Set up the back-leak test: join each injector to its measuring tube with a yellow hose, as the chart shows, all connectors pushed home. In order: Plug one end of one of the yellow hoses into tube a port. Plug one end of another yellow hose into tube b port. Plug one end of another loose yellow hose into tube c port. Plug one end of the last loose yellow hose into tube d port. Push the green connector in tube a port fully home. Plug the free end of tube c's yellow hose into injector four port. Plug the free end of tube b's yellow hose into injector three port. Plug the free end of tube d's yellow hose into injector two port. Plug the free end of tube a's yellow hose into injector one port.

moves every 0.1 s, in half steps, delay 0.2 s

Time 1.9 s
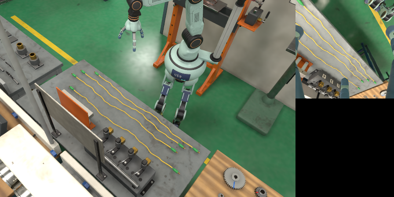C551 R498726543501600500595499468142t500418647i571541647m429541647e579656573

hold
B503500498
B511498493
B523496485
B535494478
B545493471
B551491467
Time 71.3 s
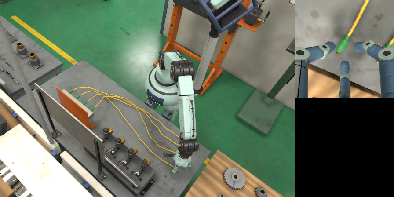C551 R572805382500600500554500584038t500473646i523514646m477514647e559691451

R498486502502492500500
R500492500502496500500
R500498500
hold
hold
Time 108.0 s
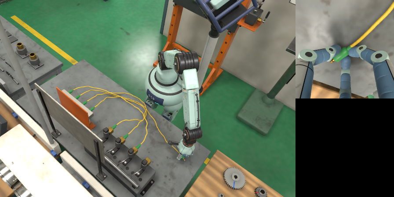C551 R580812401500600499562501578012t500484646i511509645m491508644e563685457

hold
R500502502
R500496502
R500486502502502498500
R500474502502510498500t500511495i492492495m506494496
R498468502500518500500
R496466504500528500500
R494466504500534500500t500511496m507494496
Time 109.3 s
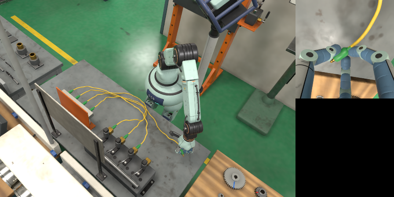C551 R578799403500600500586500551013t500484647i511509645m490508645e561677464

hold
hold
R484492497500508500500
R466484494500520500500
R452476492500534500500
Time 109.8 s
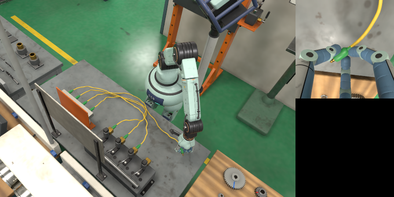C551 R576798402500600500588500547013t500484647i511509645m490508645e560676465

R445472487500546500500
R443472487500552500500
R443476487500556500500t500512494m508493495
R443476485500556500500t500513493i489491493m510492494
R441476483500556500500t500514493i488490492m511491493
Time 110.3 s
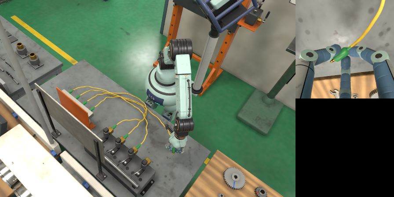C551 R562791400500600500600500507013t500484647i511509645m490508645e553674467

R433476477500550500500t500515493i487489492m512491493
R425478472500542502500
R429486469500524502500t500511495i492492495m507493496
R443492469
R461498476500502500500
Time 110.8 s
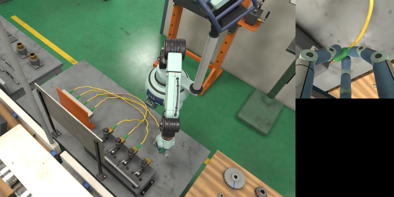C551 R544785393500600500594500466012t500484647i511509645m491508645e546676466

R477502485
R488502491
hold
hold
hold
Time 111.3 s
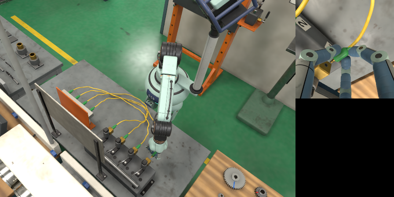C551 R538785389500600500594500465013t500484647i511509645m491508645e544678464

hold
R494500492500502500500
R489500485500504500500
R487500485
R489500487
R492500490
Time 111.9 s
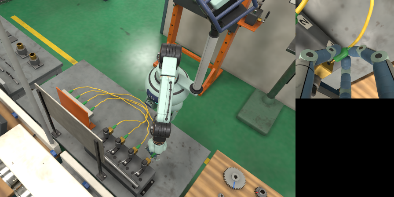C551 R536785387500600500593500464013t500484647i511509645m491508645e543680462

R492500492
hold
Rt500512494i490491493m508492494
Rt500514493i488490492m510491493
Rt500515493i486489492m511490493
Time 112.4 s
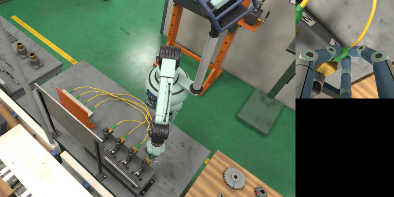C551 R534785385500600500593500464012t500484647i511509645m492508645e542681461

R498498496t500517491i484488489m513489490
R494498490t500520489i480486486m517487487
R489500485t500521489
R485500483i480486486m517486487
R483498479m517486487
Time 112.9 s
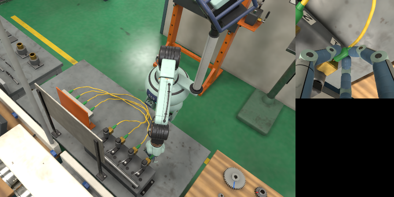C551 R534785384500600500593500464011t500485647i511509645m493508644e542682460

R485498479
R487498481
hold
hold
R494498490
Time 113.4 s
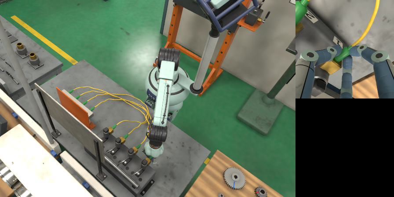C551 R532785383501600501593500463012t500486647i512510646m494510644e541684459

R500498496
R502500500
R502500500
R502500500
hold
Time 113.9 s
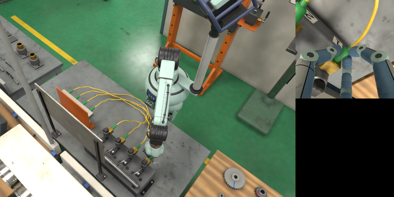C551 R533785384500600500593500463011t500485647i511509645m493509644e542682460

Rt500518490i483487488m514487489
Rt500515492i486489491m510489492
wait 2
Rt500514493i488491493m509491494
Rt500505496i497496497m500496498
Rt500495499i508502501m489502502
Rt500491499i511504501m486504502
Rt500491500i513504502m485505503
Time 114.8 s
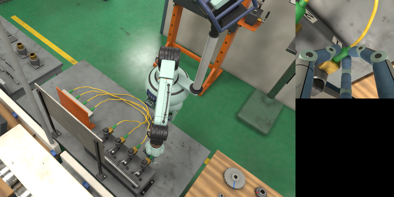C551 R533785384500600500593500464017t500481646i512509645m488509645e542682460

R500500502i512504502m492504501
Rt500498501i510502502m497501501
Rt500501500i508501501
R504498504
R508498508i505500501m501500500
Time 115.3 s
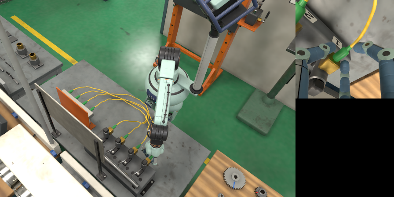C551 R533785384500600500593500464036t500474647i523514646m478513647e542682460

R511494515t500498500i505501501m499501500
R515486521
R519476523i499500500
R519468523i496499499
R523456527i495499499
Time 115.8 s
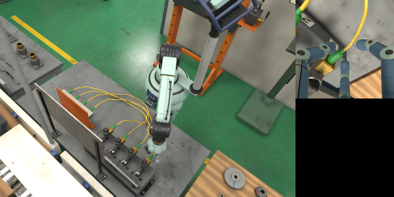C551 R537781389500600500593500464041t500473647i528514647m477514647e543678464

R532438538
R540428548t500488500i509506500m489506499
R542428550t500476500i520512500m479512499
R542430550t500476500i520512500m479512500
R542436550
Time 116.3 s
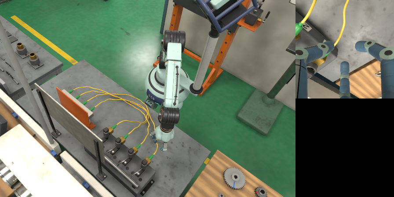C551 R546765399499600499593500464059t500462647i532518647m469518647e547667478

R538444546
R530454538
R523466527
R513478517i501500500
R508488508
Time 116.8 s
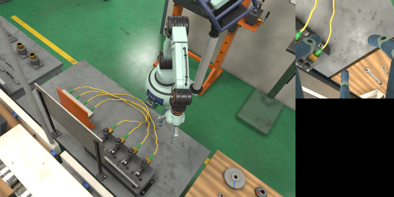C551 R555751410499600499593500464089t500447647i545526647m455526647e550659492

hold
hold
hold
hold
hold
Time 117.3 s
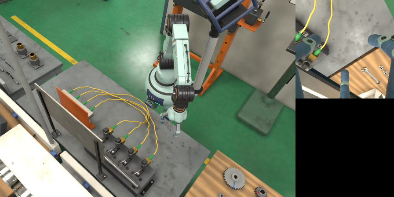C551 R556750411500600500593500464090t500447647i546526647m455526647e550659493

hold
hold
hold
hold
hold
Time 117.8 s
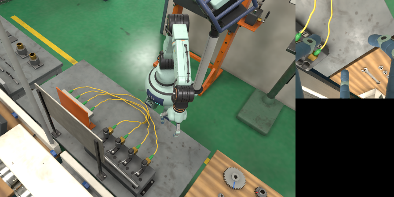C551 R556750411500600500593500464090t500447647i546526647m455526647e550659493

done
